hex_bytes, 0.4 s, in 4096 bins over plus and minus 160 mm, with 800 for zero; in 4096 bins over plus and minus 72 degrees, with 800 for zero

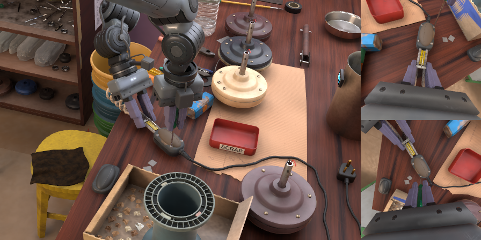R 48 674 749, 0 100 -1, 93 1 37, 13. L -18 761 847, 44 77 -47, -73 1 -68, 25. Camera 782, 6 66 75, 100 -9 0

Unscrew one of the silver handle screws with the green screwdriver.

7F57FF7B17FE80A8B0FF1800800800800800800FF1
